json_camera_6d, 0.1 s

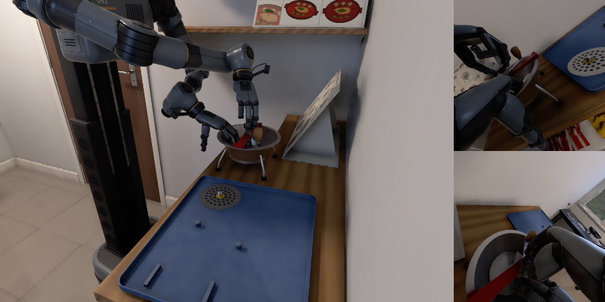R 74 -92 872, 0 89 46, 10 46 -88, 22, tips 19 29 123, 25 66 124, 6 69 125, -14 43 57. L -27 -12 927, 17 90 40, -94 4 33, 96, tips 17 13 122, 29 -106 123, 6 -107 125, -18 -107 121. Base. Camera 467, -1 -89 -45
{"right": {"position": [0.074, -0.092, 0.872], "rotation": [0.995, -0.044, 0.085, 0.096, 0.461, -0.882], "gripper": 0.022, "thumb": [0.019, 0.029, 0.123], "index": [0.025, 0.066, 0.124], "middle": [0.006, 0.069, 0.125], "ring": [-0.014, 0.043, 0.057]}, "left": {"position": [-0.027, -0.012, 0.927], "rotation": [-0.279, 0.430, -0.859, -0.945, 0.038, 0.326], "gripper": 0.096, "thumb": [0.017, 0.013, 0.122], "index": [0.029, -0.106, 0.123], "middle": [0.006, -0.107, 0.125], "ring": [-0.018, -0.107, 0.121]}, "base": [0.000, 0.000, 0.000]}

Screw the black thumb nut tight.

{"right": {"position": [0.073, -0.092, 0.872], "rotation": [0.974, -0.096, 0.203, 0.225, 0.455, -0.862], "gripper": 0.025, "thumb": [0.018, 0.027, 0.123], "index": [0.025, 0.068, 0.124], "middle": [0.006, 0.071, 0.125], "ring": [-0.014, 0.043, 0.057]}, "left": {"position": [-0.027, -0.006, 0.932], "rotation": [-0.279, 0.433, -0.857, -0.950, 0.005, 0.312], "gripper": 0.096, "thumb": [0.017, 0.013, 0.122], "index": [0.029, -0.106, 0.123], "middle": [0.006, -0.102, 0.126], "ring": [-0.018, -0.107, 0.121]}, "base": [0.000, 0.000, 0.000]}
